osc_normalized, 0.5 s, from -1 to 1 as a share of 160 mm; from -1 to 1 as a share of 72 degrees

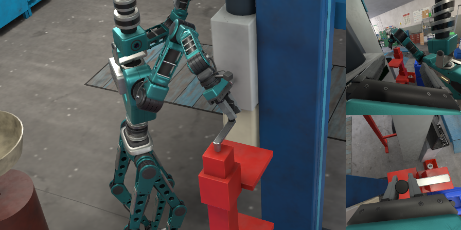R 262 -602 1317, 40 -41 -82, -72 -69 0, 27. L 329 86 1429, -38 -92 -7, -84 38 -39, 94. Camera -272 -2084 2467, 17 79 -58, 95 -29 -11

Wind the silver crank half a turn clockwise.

[0.198, -0.427, 0.006, -0.016, -0.013, -0.058, 0.55, 0.000, 0.000, 0.000, 0.000, 0.000, 0.000, -1.00]
